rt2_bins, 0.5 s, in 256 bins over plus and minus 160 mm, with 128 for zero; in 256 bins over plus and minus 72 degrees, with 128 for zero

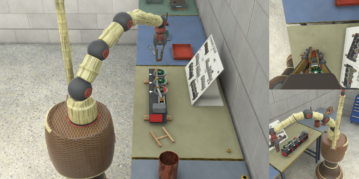R 572 546 145, 0 1 -100, 99 -16 0, 13. Base. Camera 136 -1421 1345, 11 80 -59, 99 -14 -1

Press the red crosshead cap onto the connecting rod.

0 115 40 151 128 128 128 255 128 128 128
